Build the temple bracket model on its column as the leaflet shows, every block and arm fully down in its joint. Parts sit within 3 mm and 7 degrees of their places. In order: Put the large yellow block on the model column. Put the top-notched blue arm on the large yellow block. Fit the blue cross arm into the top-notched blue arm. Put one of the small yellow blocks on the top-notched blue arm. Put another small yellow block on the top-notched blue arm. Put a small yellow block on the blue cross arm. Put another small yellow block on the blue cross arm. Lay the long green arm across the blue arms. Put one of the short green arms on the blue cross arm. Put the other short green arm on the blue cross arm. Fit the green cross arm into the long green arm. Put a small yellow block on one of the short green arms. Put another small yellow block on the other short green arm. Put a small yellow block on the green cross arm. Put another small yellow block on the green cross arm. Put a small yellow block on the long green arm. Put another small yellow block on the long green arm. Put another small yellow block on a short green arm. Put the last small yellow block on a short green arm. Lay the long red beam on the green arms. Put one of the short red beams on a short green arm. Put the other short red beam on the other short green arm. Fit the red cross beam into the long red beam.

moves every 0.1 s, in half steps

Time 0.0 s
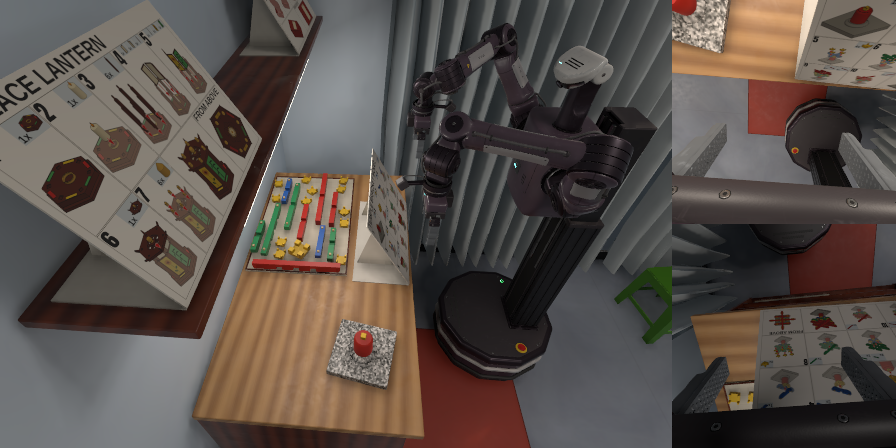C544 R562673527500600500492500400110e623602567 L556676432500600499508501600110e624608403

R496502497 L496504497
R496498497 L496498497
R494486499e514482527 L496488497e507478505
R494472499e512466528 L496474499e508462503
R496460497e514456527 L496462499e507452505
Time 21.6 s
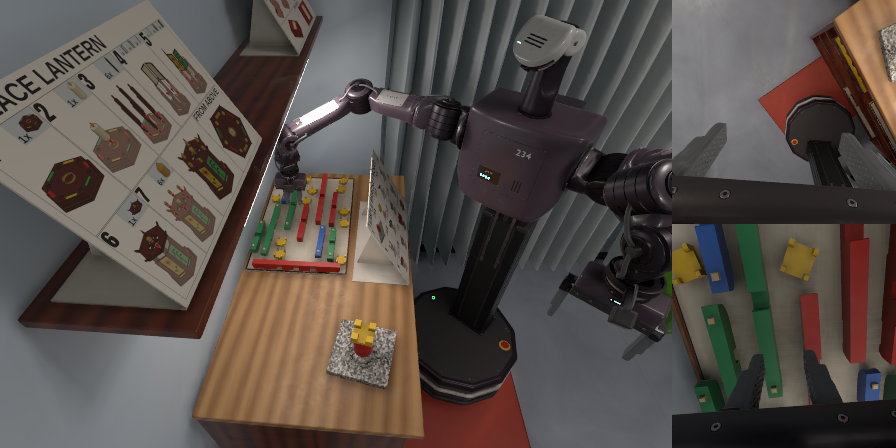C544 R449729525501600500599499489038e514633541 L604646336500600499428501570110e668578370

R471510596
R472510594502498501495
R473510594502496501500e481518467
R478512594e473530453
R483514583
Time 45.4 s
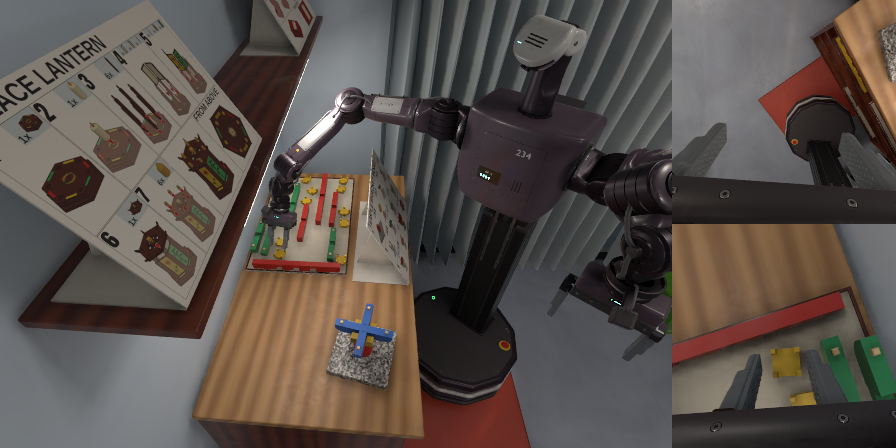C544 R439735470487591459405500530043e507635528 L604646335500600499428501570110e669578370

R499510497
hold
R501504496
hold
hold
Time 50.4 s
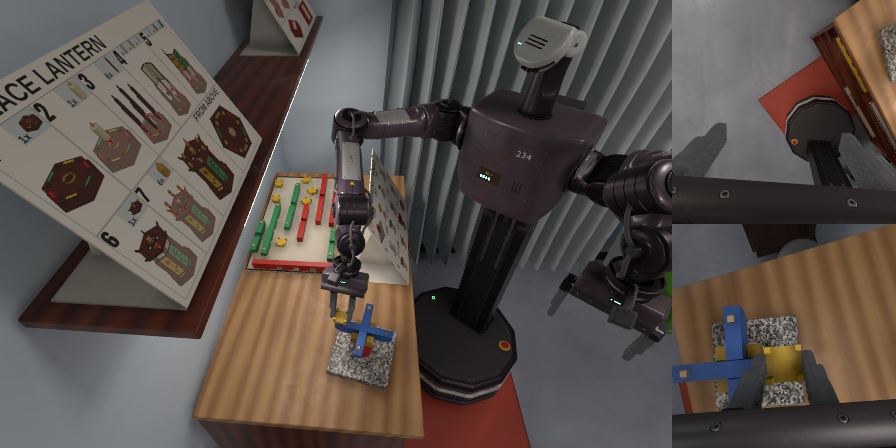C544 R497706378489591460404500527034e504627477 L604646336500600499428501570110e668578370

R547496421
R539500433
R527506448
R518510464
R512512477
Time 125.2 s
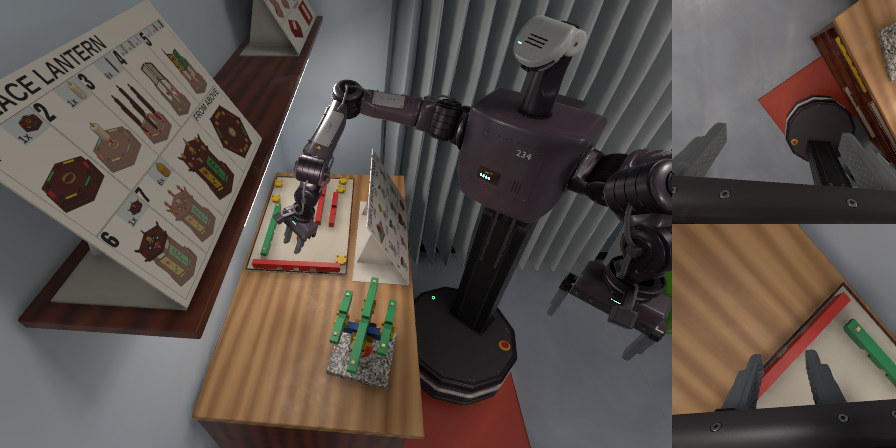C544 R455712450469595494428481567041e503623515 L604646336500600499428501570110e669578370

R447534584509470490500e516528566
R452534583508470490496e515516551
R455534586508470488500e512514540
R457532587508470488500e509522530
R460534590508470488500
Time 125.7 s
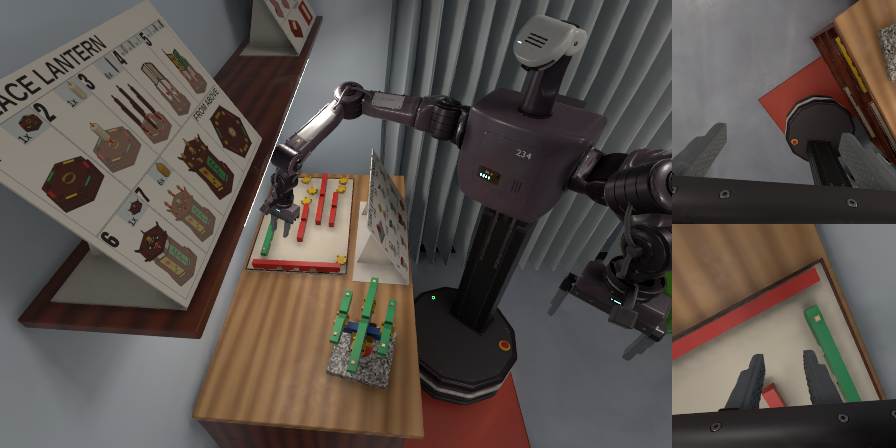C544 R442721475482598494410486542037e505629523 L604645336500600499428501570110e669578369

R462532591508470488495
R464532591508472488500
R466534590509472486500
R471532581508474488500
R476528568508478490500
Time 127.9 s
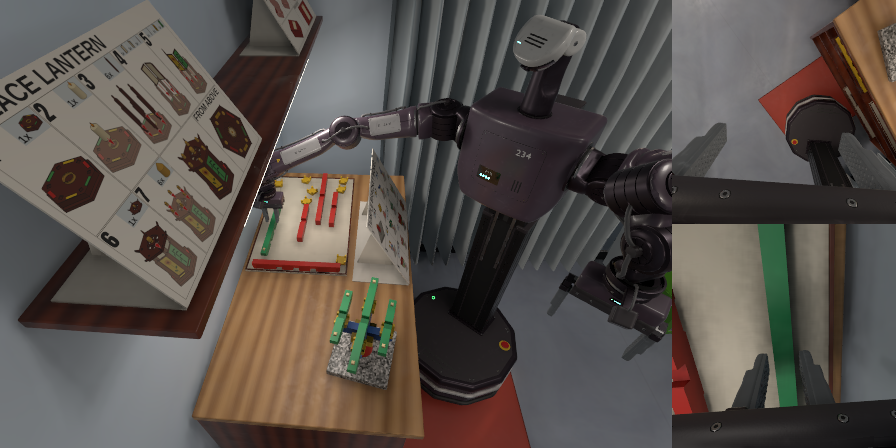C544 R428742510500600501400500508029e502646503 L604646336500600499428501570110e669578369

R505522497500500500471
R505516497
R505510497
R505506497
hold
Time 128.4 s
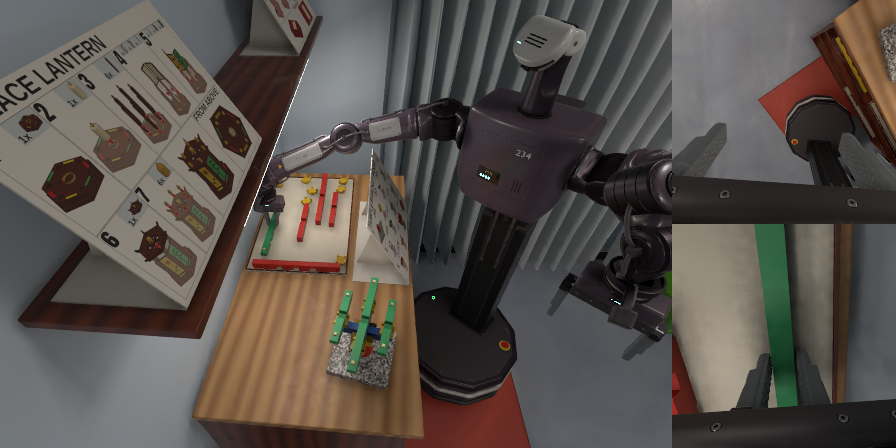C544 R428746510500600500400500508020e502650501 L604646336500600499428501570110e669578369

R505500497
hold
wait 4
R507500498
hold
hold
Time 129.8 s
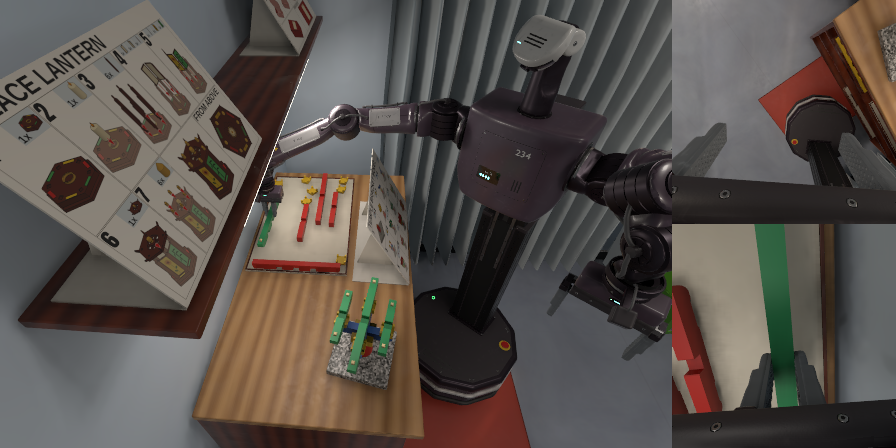C544 R429731509500600501401499511020e501639508 L604646336500600499428501570110e669578370

R545456426501528498500
R551464409500532500500
R549470407500532500500
R549472407499532497500
R549472407499532497500
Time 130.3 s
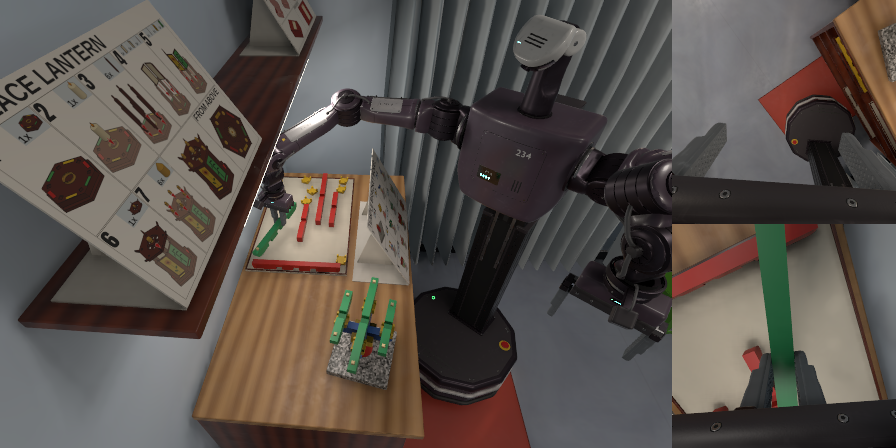C544 R443722484500600500409500541020e503631516 L604646336500600499428501570110e669578369

R549472409500532500500
R551472409500532500500e501488503
R553472410500532500500e500478494
R553472410500532500500e500470487
R553472410500532500500e499474483
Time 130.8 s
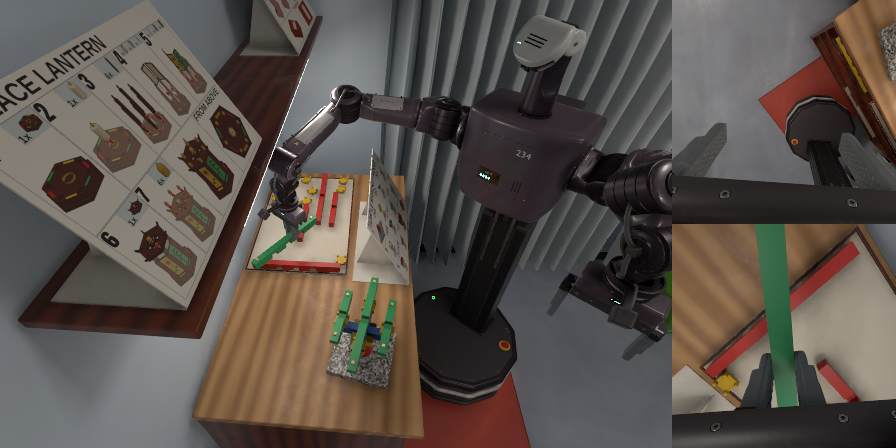C544 R457713460500600501426499567020e502626511 L604646336500600499428501570110e669578370

R554472410500532500500e500476481
R554472412498532499500e500474479
R553472414498532499500e502472475
R556472413501532498500e503474472
R556472413501532498500e505472466
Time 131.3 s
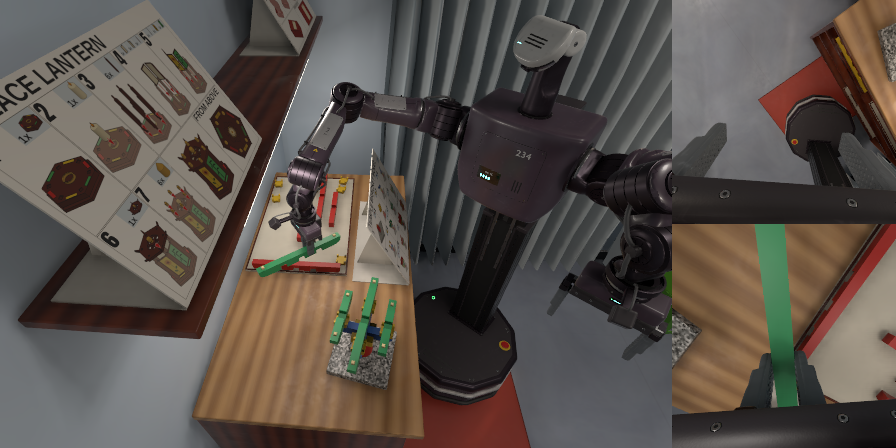C544 R473705436501600500450500586020e502618498 L604645336500600499428501570110e669578370

R554472412500532500500e507472466
R556474413500532500500e510472463
R557476415500532500500e512472464
R559476416500532500500e517468461
R560482414500532500500e517476459
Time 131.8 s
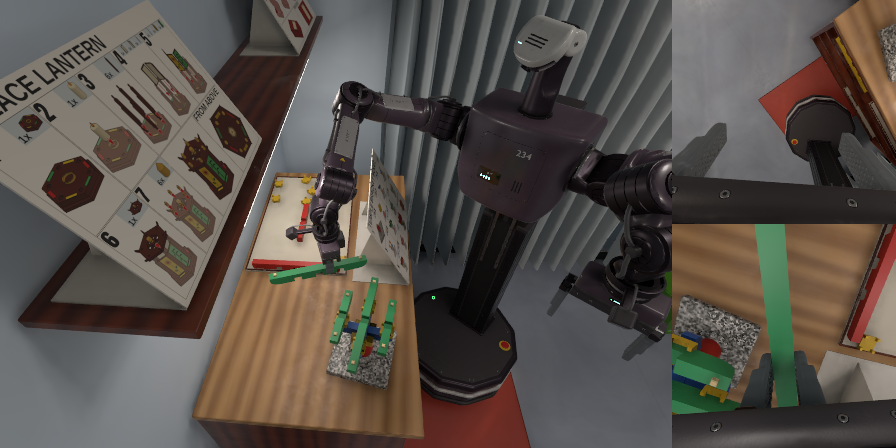C544 R489697413500600500479500598020e506611480 L604646336500600499428501570110e669578370

R562488413500532500500e520480458
R564492414500532500500e523482455
R561492415500532500500e525486456
R563492415500532500500e529486455
R563494415500532500500e531490456
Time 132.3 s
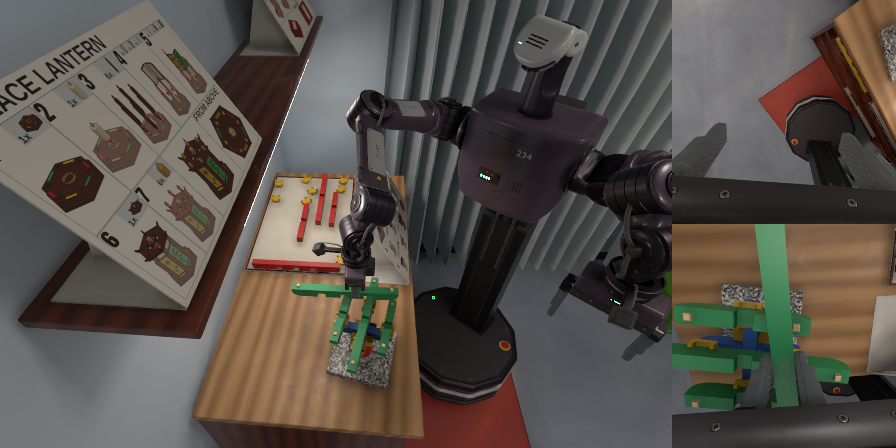C544 R507694390500600500510500599020e516608459 L604646335500600499428501570110e669578370

R555500423500528500500e528500461
R546506435500524500500e524498470
R533512452500516500500e518492485
R519516466500508500500e505494497
R509518478
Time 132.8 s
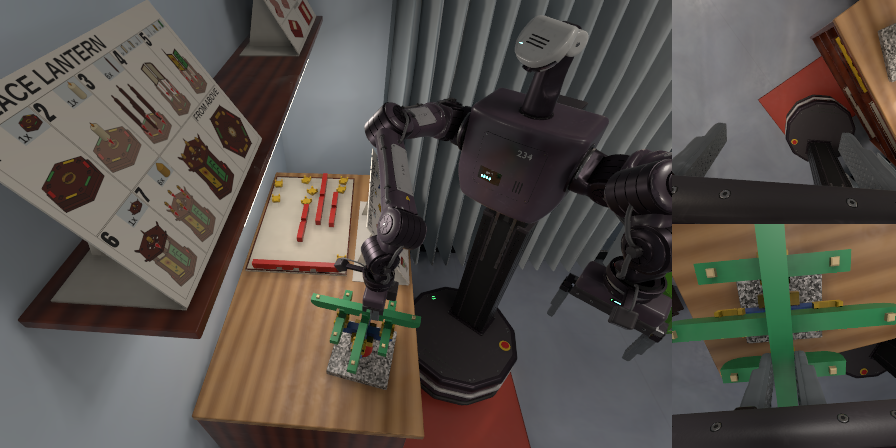C544 R518696377501600500526500596020e527610445 L604645335500600499428501570110e669578370

R502518488
R500516494
R500512494
hold
hold
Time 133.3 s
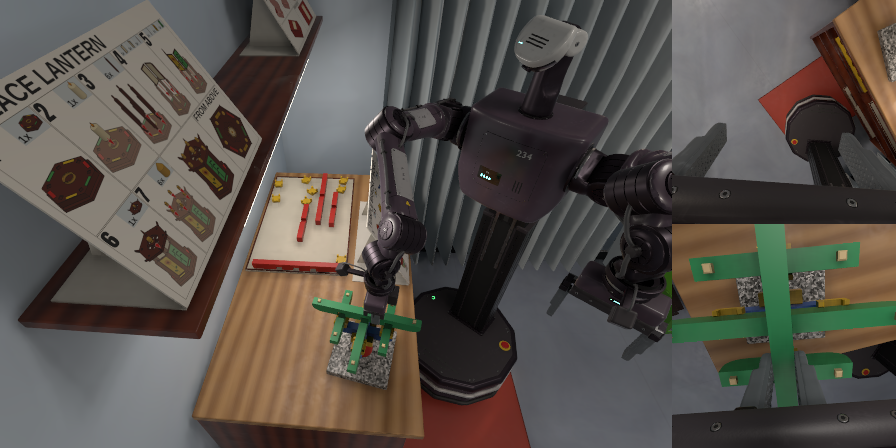C544 R518699376501600500526500596020e527612444 L604646336500600499428501570110e669578370

hold
hold
R496512494
R496522494501500503500
R497526495
R497524495
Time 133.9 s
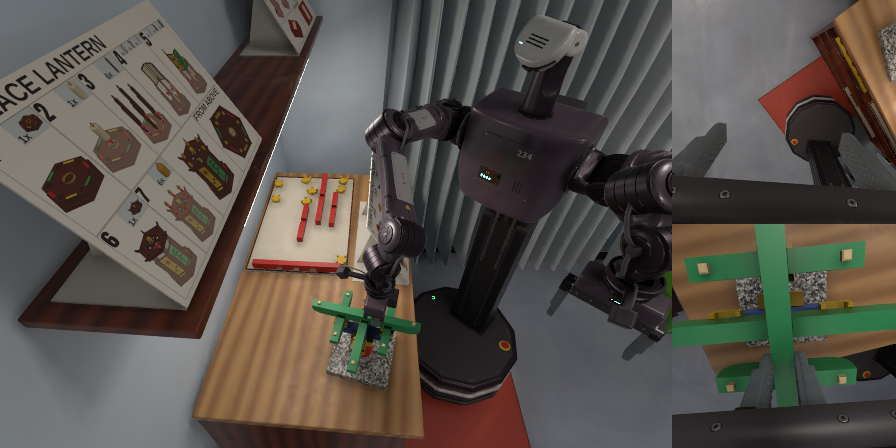C544 R518701376500600500526500597020e527613444 L604645336500600499428501570110e669578370

R496520494
R496518494
R499518496
R499518496
R497514495
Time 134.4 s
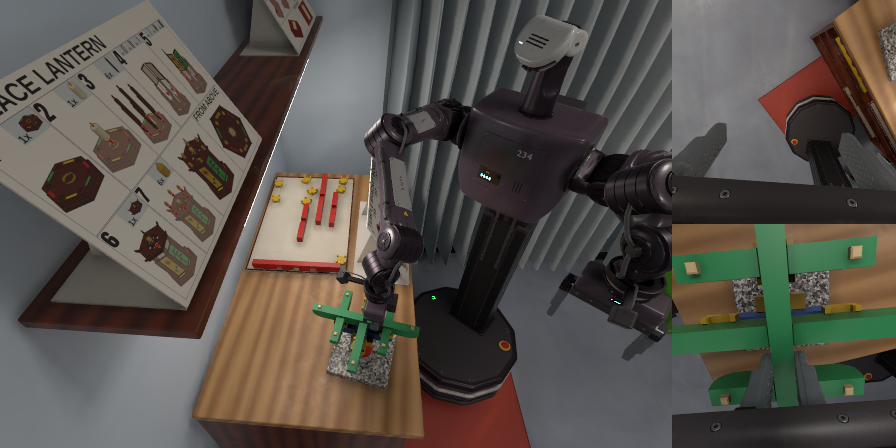C544 R518706376500600500526500597020e527616443 L604646336500600499428501570110e669578370

R497512495
hold
R497506495
hold
hold
R497504495500502500517
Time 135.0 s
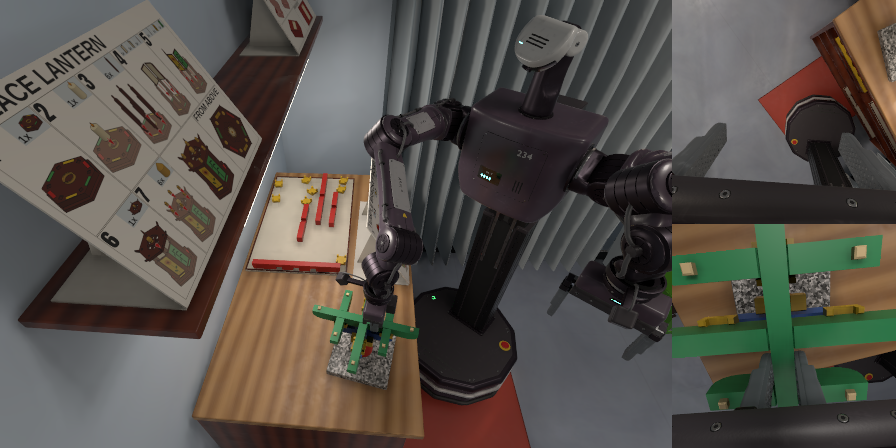C544 R518708376500600500526500596020e526617443 L604646336500600499428501570110e669578370

hold
R498504493502500501500
hold
hold
hold
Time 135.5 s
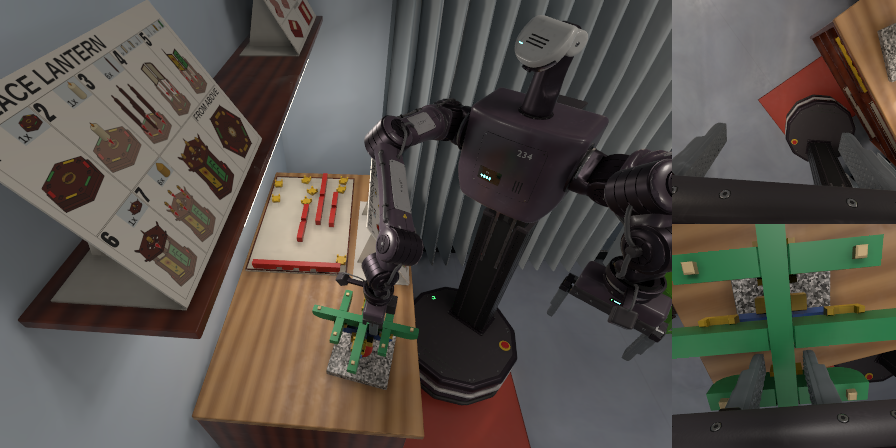C544 R518708376500600500527500596037e527617443 L604646336500600499428501570110e669578370

hold
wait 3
R496506494
hold
hold
hold
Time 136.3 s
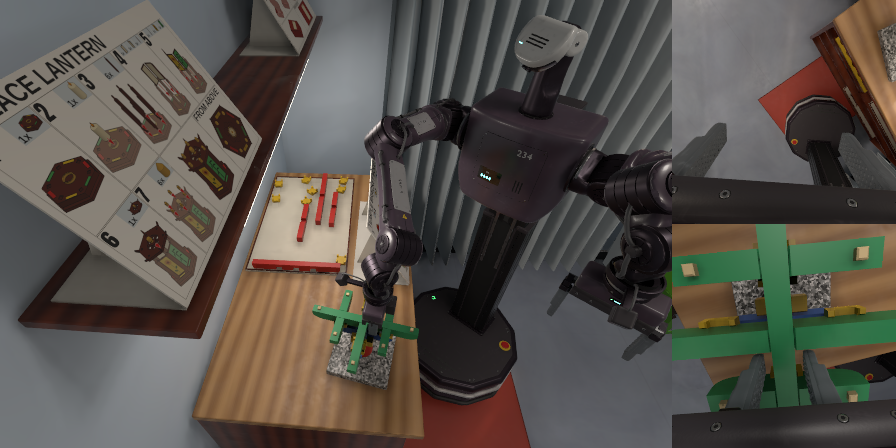C544 R517708376500600500527500596037e527617443 L604646336500600499428501570110e669578370

R498490493
R496474494500502500500
R488468505498506499500
R479472520498514499500
R462484540496524501500
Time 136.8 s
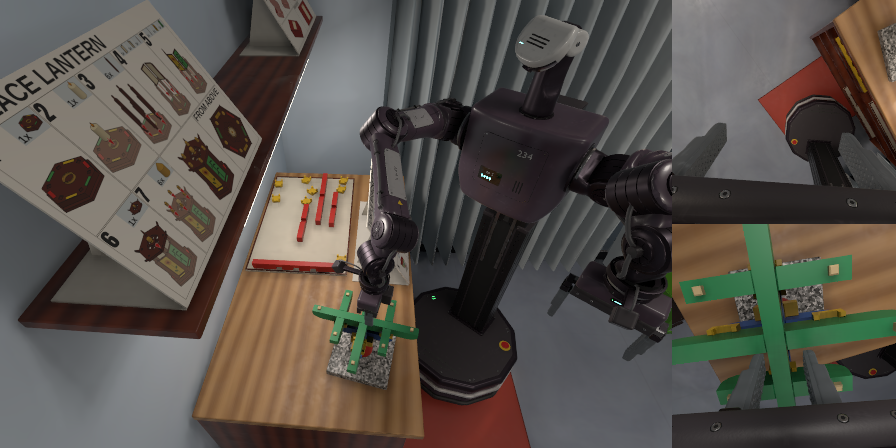C544 R514701380499600498534502594037e524613447 L604646335500600499428501570110e669578370

R447496554494530500500
R440502562492534499500e433484609
R439502564492534499503e440488613
R440502567492534498500e448496614
R443504566492534498500e457500614
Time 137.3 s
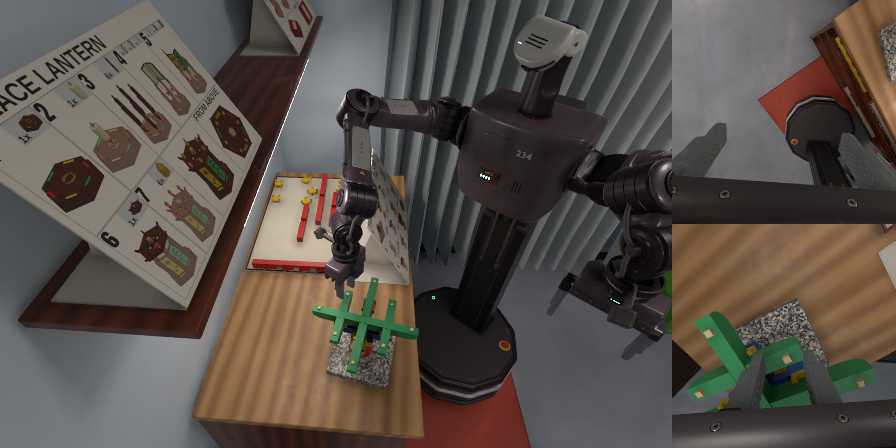C544 R498700399498600490563509577037e509611470 L604646336500600499428501570110e669578370

R448510569492534498500e463504619
R452514571491536495503
R461528574491536495500
R470542572491534495500
R480548573493534496500
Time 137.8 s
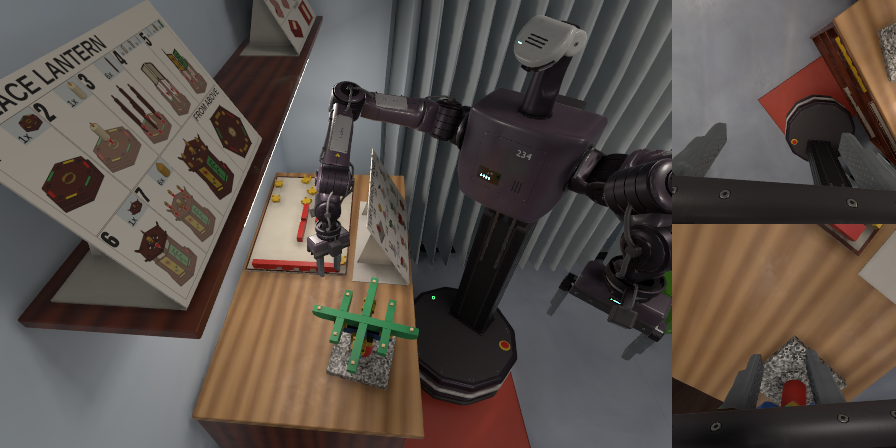C544 R487707420498598482585511551041e502617496 L604645336500600499428501570110e669578370

R488548574493534496500
R495548574492534493500
R499548575490532492500
R507550576490532492500
R514550574492534491503
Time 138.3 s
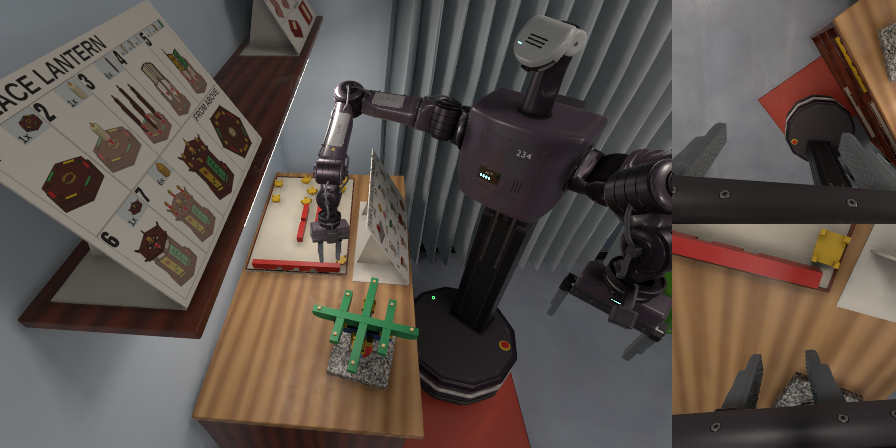C544 R487720442497596474598508520041e505627522 L604645336500600499428501570110e669578370

R521548572492534491500
R524546567490532491500
R525544559492528491500
R522540549494524494500
R517534533495518496500
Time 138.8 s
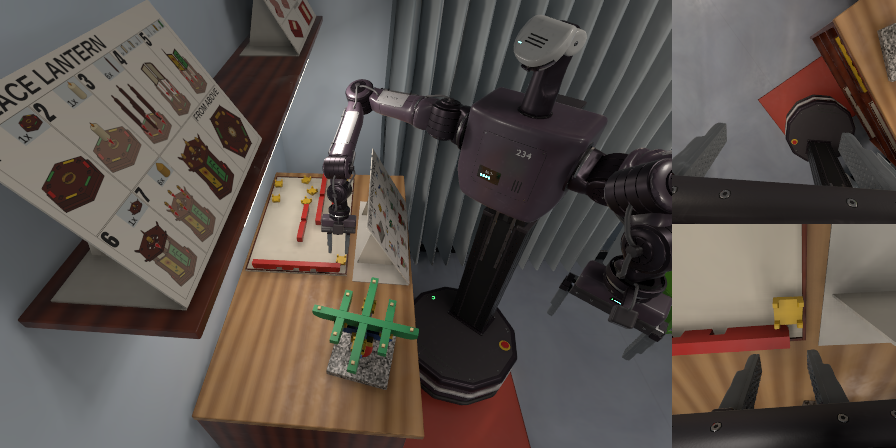C544 R494731460496594467600501492044e515634542 L604645336500600499428501570110e669578369

R510528520497510497500
R505524510499504497500
R503520505
R500514500
R499510497
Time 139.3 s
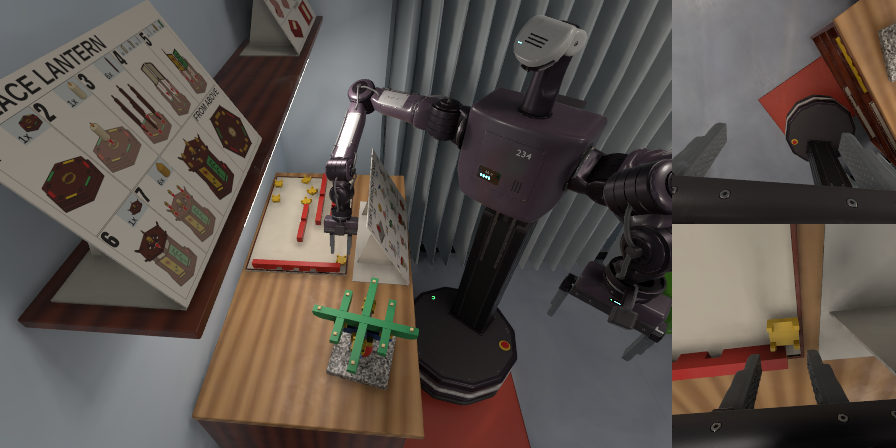C544 R495736462496594466599500489044e517635545 L604646336500600499428501570110e668578369

hold
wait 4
R501502496
hold
hold
hold
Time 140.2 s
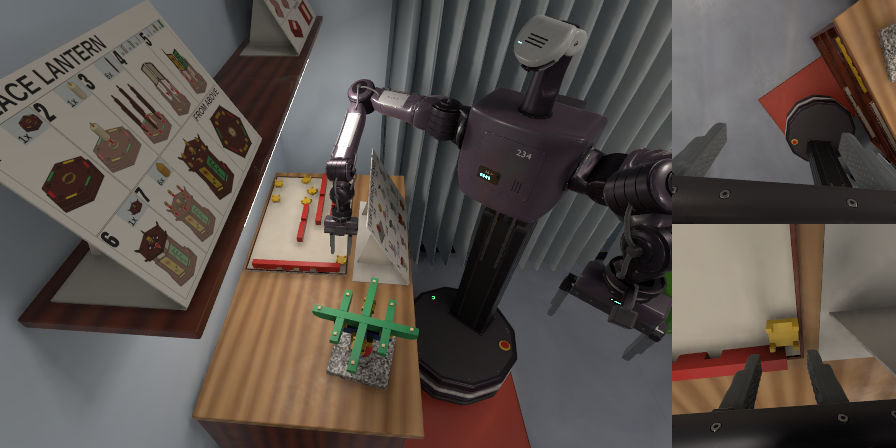C544 R495736462496594466599500489044e517635545 L604646336500600499428501570110e668578369

R501512498
R501522498
R501530498
R499534497
R499534497
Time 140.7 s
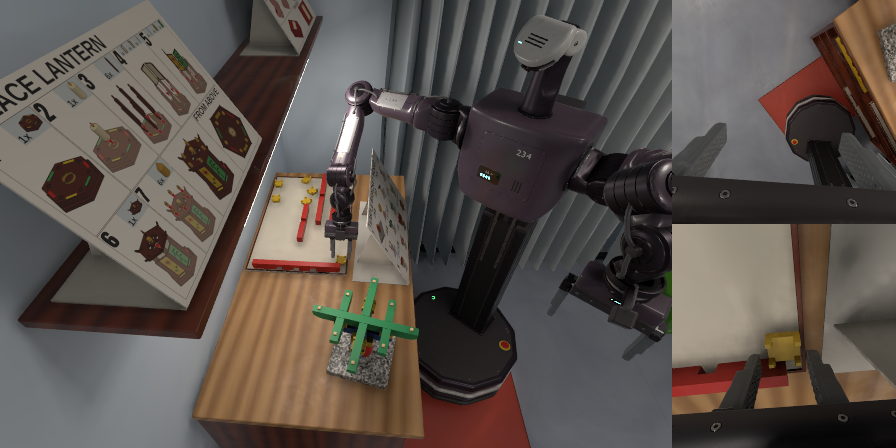C544 R495743463496594466599500489044e515636542 L604646336500600499428501570110e668578369

R499530497500500500460
R501524496500500500460
R501516496500500500460
hold
R501502498500500500461
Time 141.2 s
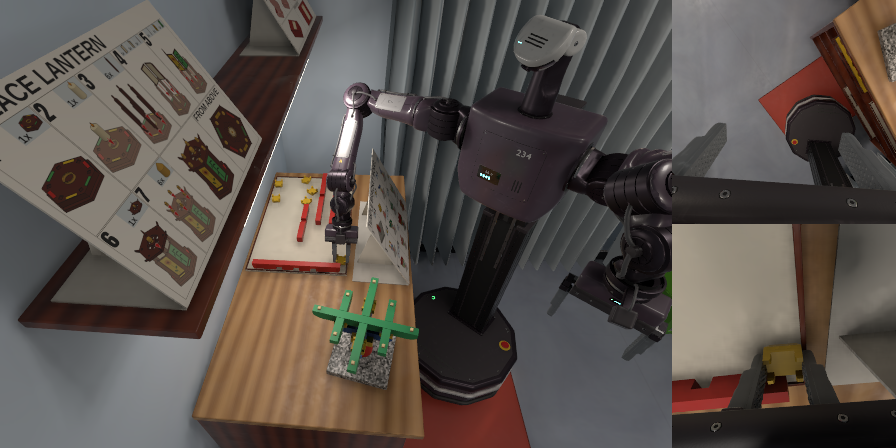C544 R495747463496594466599500489034e514636540 L604646336500600499428501570110e668578369

hold
hold
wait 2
R499486496
R499466496
R499444496
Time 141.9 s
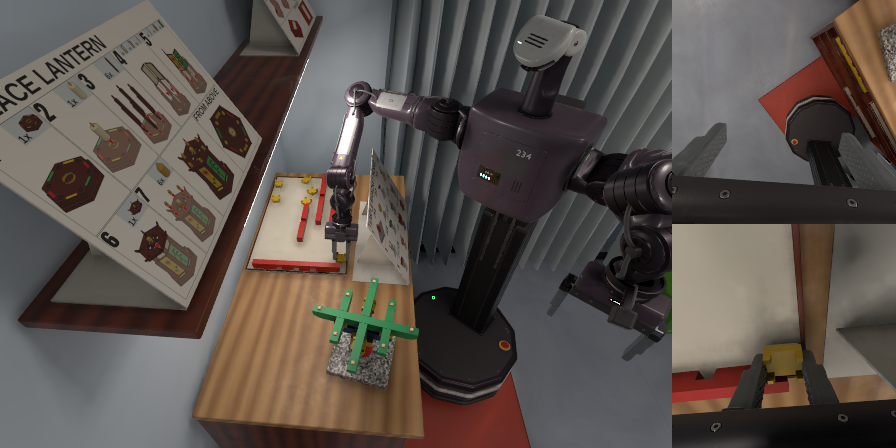C544 R495743463496594466599500489034e515636542 L604646336500600499428501570110e668578369

R497428489
R488428460500502500500
R476436431501504498500
R471442415503504499500
R470444410502504501500
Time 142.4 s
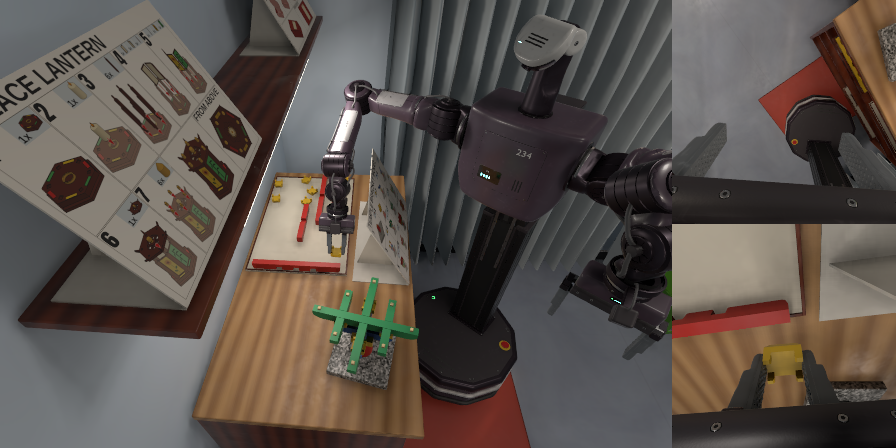C544 R491723450495594466599500486034e512633537 L604646336500600499428501570110e668578369

R474444412500506500500
R480444413500506500500
R482444412500504500500
R483444410500504500500
R486448407502504501500
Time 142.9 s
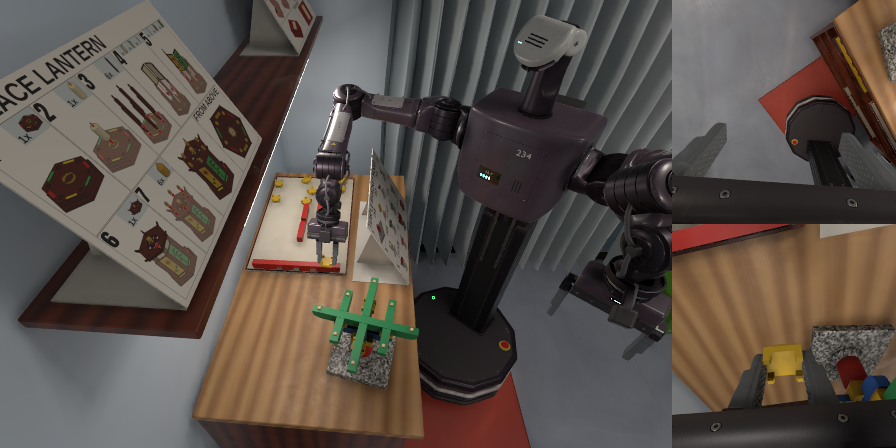C544 R485707426494594466598500482034e503627516 L604645336500600499428501570110e669578370

R489452406502504501500
R497462400500504500500
R502476398500504500500
R507486395499504502500
R511492394499506502500
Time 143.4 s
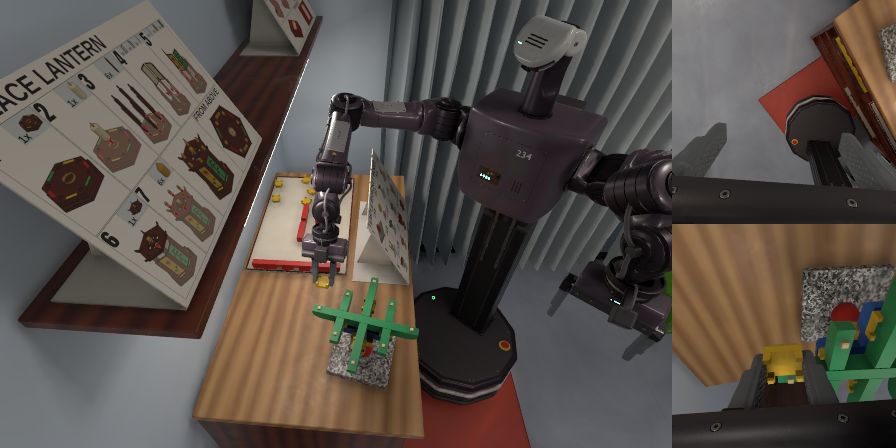C544 R485697399493594467598500478034e502623490 L604646336500600499428501570110e669578370

R518494394
R521494395500504500500
R522496406500504500500
R519500422500504500500
R513506441
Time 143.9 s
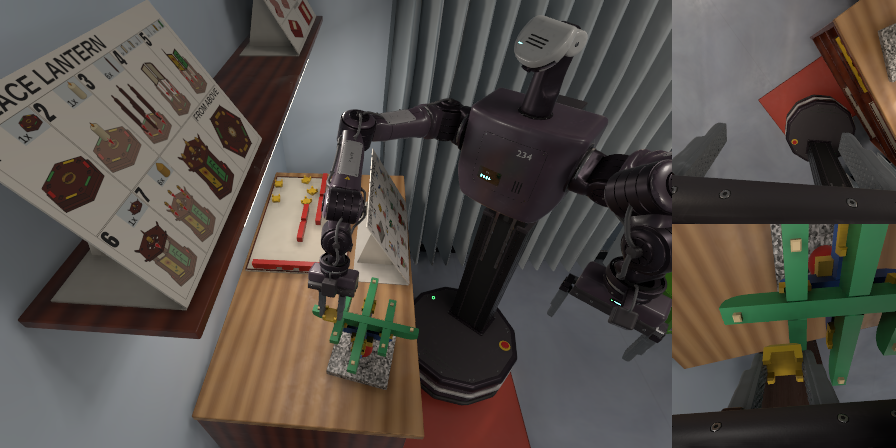C544 R490695373491594468596500474034e509623464 L604646335500600499428501570110e669578370

R508510456
R503514472e499496502
R501516484e493492516
R499514489e488496523
R500510494
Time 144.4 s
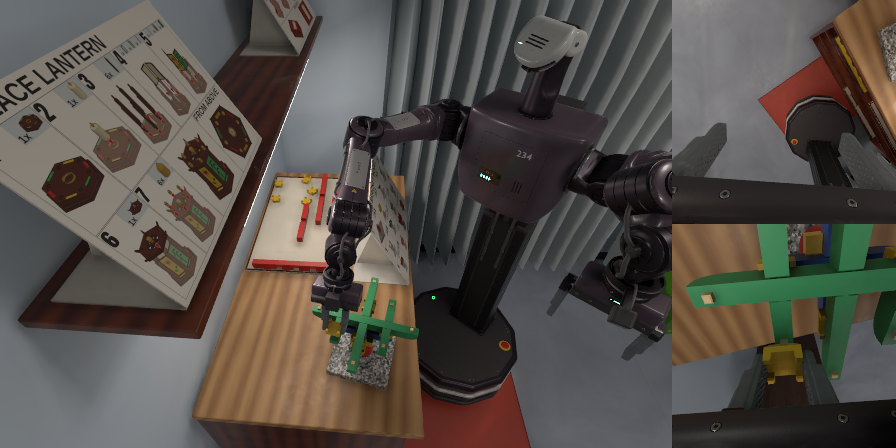C544 R492698367491594467596500473034e513624458 L604646336500600499428501570110e669578370

R499508496
hold
R497504495
hold
hold
R497510495500502500500
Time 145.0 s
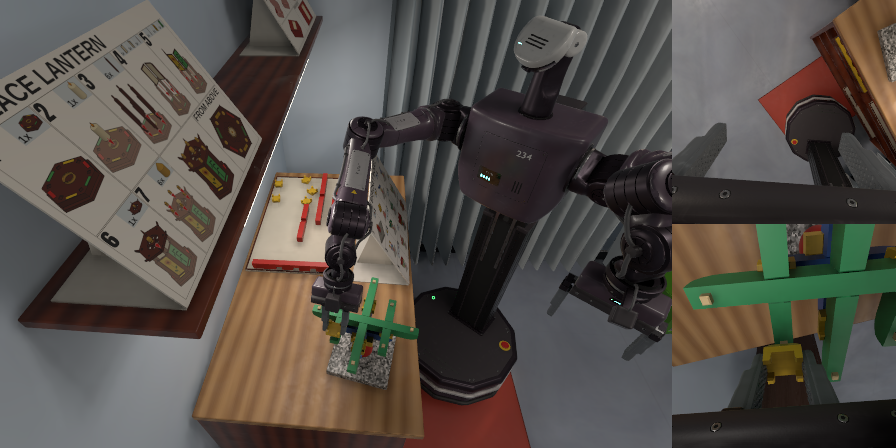C544 R492699367491594467596500473034e513624458 L604646336500600499428501570110e669578370

R497514495499502502500
R497516495
R497514495
R499514496
R499512496
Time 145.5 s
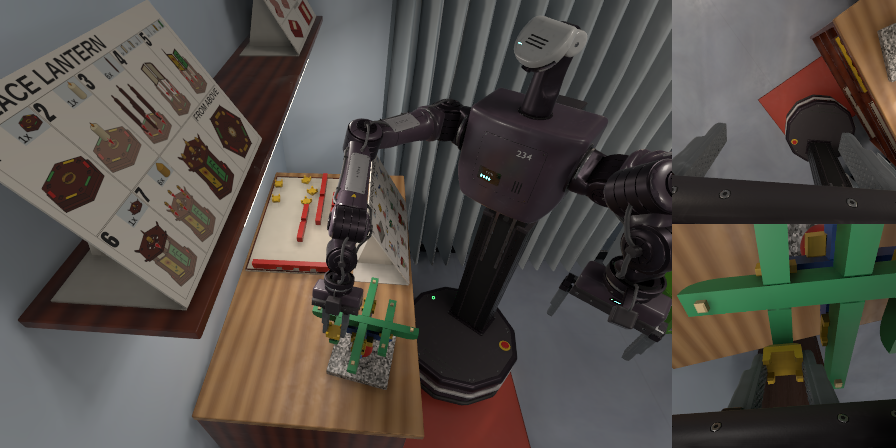C544 R492702367490594467596500473034e512626458 L604646336500600499428501570110e669578370

hold
hold
hold
R499504496500500500517
hold
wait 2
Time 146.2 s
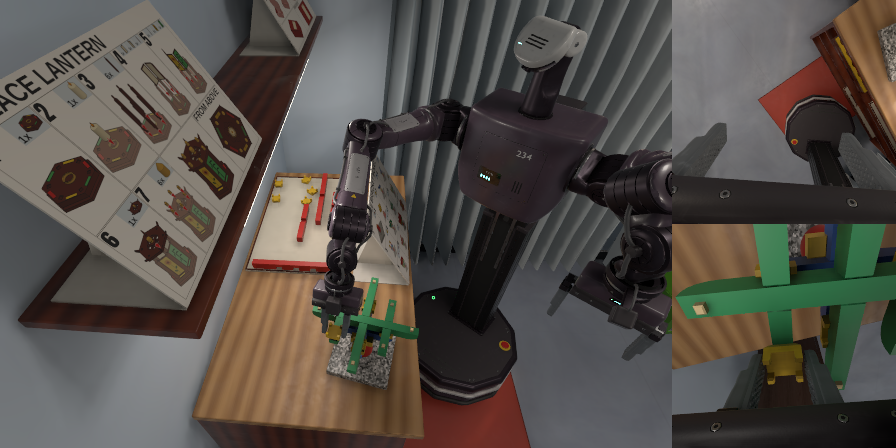C544 R492702367490594467596500473046e512626458 L604646336500600499428501570110e669578370

hold
hold
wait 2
R499486496
R499470497
R496468507500498500500
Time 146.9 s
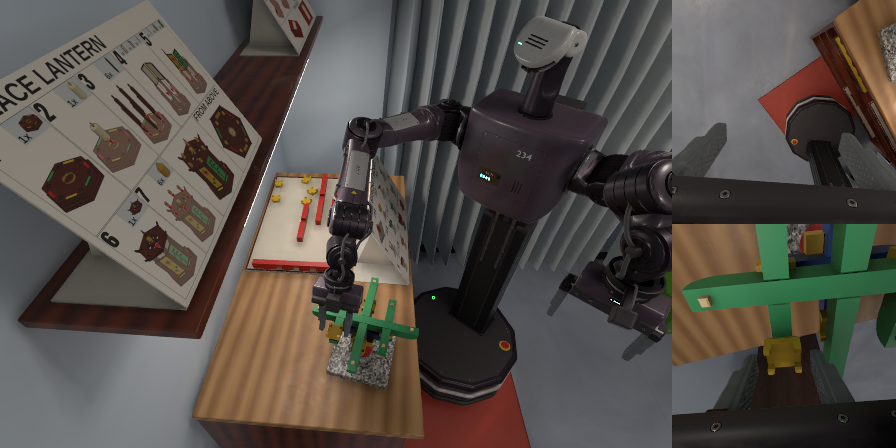C544 R492698367490594467596500473051e512624459 L604646335500600499428501570110e669578370

R494474523502492501497
R488490555503486503500
R485508584503480505500
R483518598503478505500
R486522603503476503500e469494629
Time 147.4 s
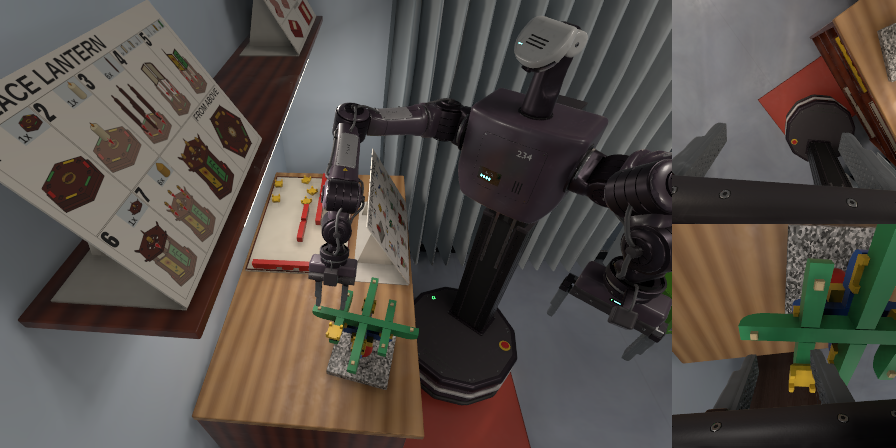C544 R489696386491594467599505487051e504623477 L603645336500600499428501570110e669578370

R488524601503476503500e479500623
R491522600505476504500e488508622
R491524600505476504500e497510619
R491524600505476504500e505510620
R492526603505478504500e514512618
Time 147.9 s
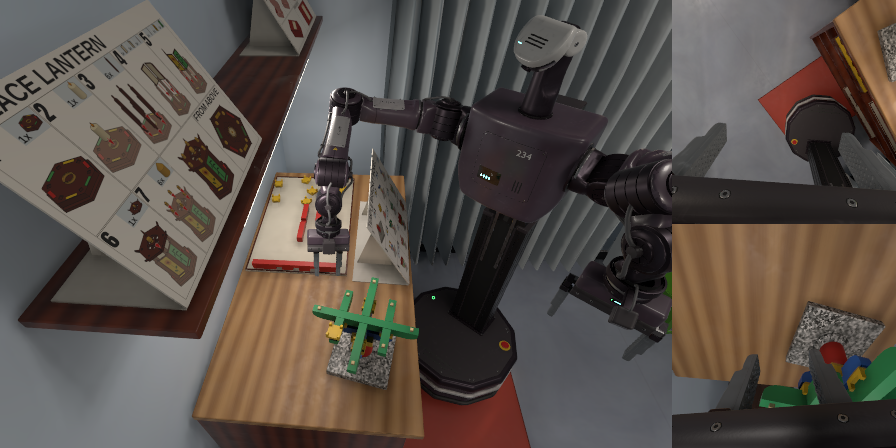C544 R486702415495595468599509511048e502624505 L604646335500600499428501570110e669578370

R494526603505478504500e522516614
R496526604505476504500e530518615
R496526604507476504500
R494526601507476504500
R494524601508478502497
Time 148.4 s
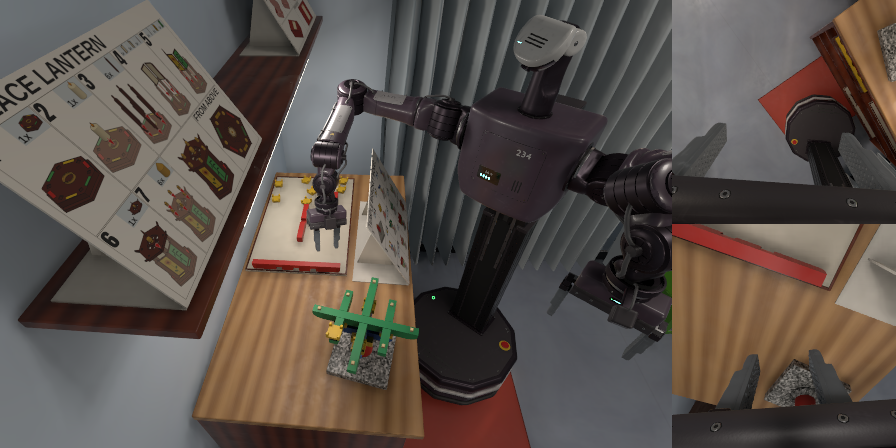C544 R485708445498596472594512533048e508628530 L604645336500600499428501570110e669578370

R496524602506478502500
R498526602505476504497
R499526605507476504500
R504524604510478503500
R504524602508478502500
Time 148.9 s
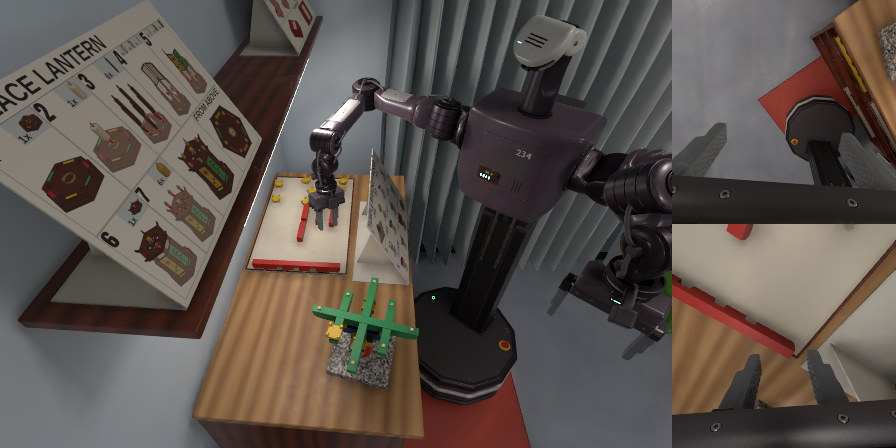C544 R485714475501597477583512554045e521635549 L604645336500600499428501570110e668578369

R504526602507476504500
R506526603507476504500
R509524602510478503500e566492549
R509524602510478503500e560470541 Le505490512
R508524604510478503500e560462536
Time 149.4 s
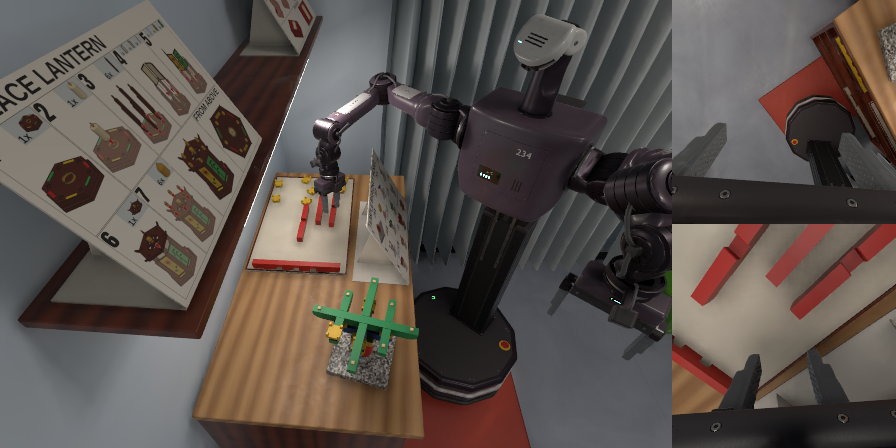C544 R487721505502599484569510572045e537635562 L604645336500600499428501570110e668578369

R508524604510478503500e558468534
R511522602510476503500
R515522602508476502500
R517524602508478502500
R519524603510478503500e544484514
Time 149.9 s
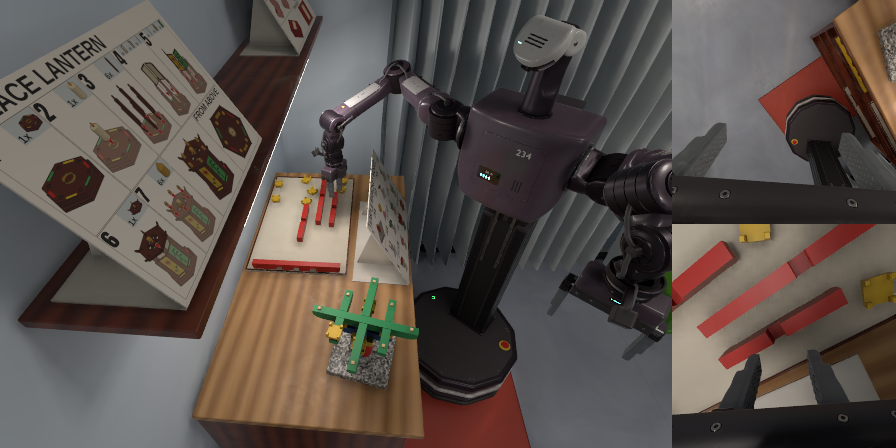C544 R491727535502600492551506586045e549627568 L604646336500600499428501570110e668578369

R518524600510478503497e540486513
R515524591510480503500e525484506
R513524578510482503500e518488504
R511520556506488502500
R507518536504494501500
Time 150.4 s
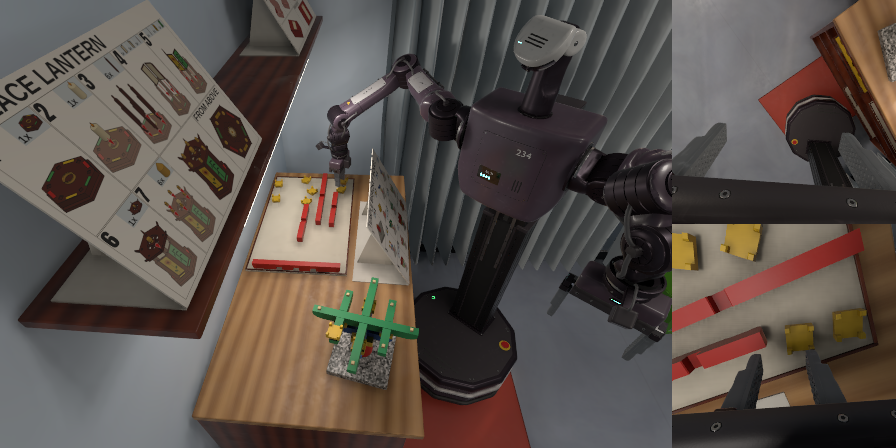C544 R494733559500600499535501594042e556624570 L604646336500600499428501570110e668579369

R504516520
R503516509
R501512503
R501508498
R501506496
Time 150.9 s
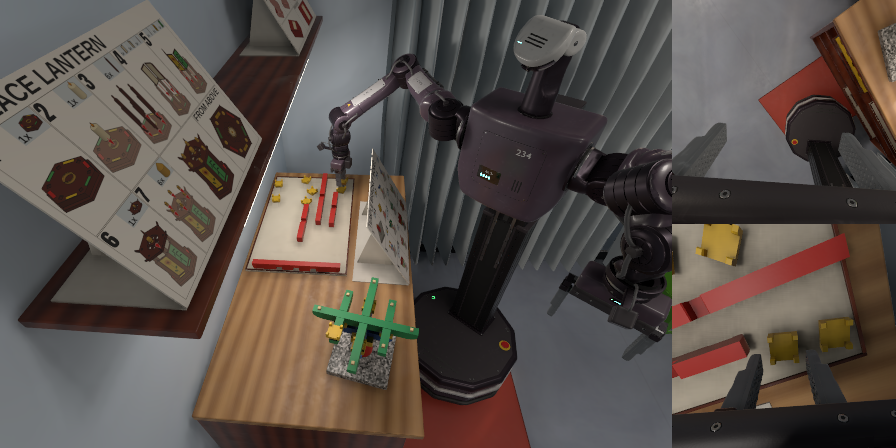C544 R495737563500600500534500594042e556624569 L604646336500600499428501570110e668579369

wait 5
R502500494
hold
R501500496
hold
hold
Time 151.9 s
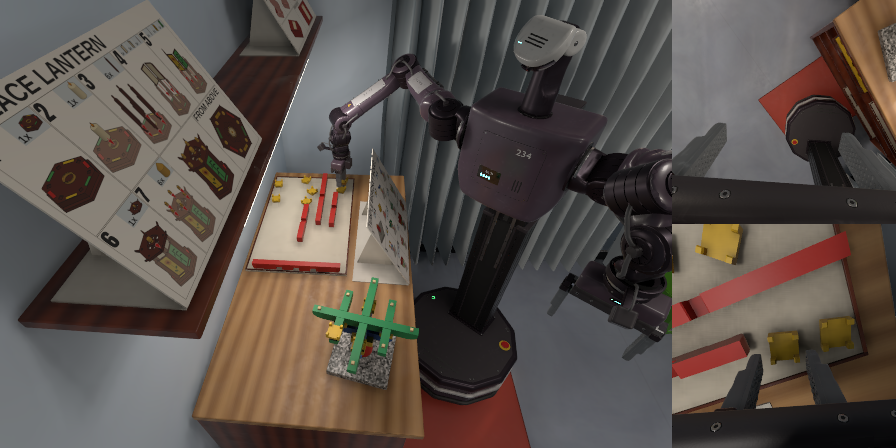C544 R495737563500600500534500594042e556624569 L604646336500600499428501570110e668579369

R501510498501500498500
R501520496
R499528496
R501532496500498500500
R501532496
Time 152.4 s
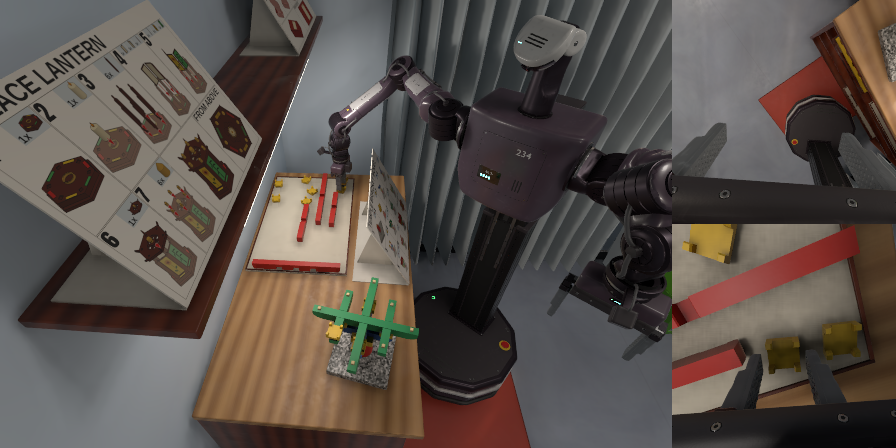C544 R495742563501600500533500594042e553626569 L604646336500600499428501570110e668578369

R501530496500500500460e488518498
R501522496
R499512496
R501506496
R501504496
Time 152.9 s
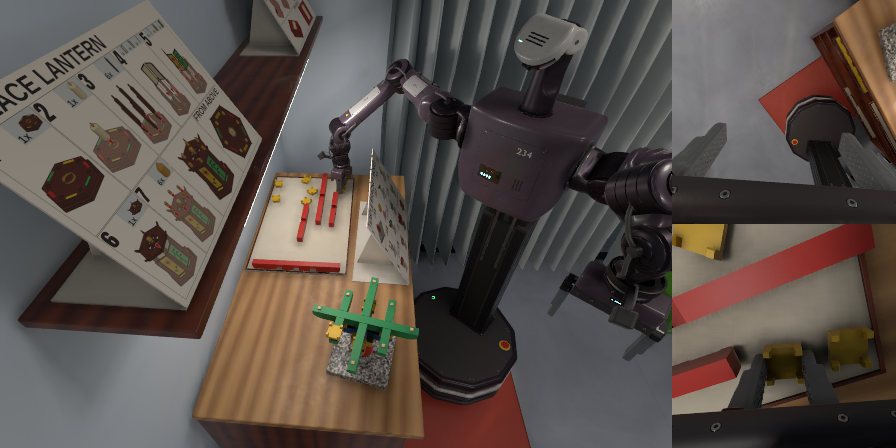C544 R495747563500600500533500594034e551628568 L604646335500600499428501570110e668578369

hold
hold
hold
hold
R501500496 L497498495
R501490496e496488499 L497488495e505476516
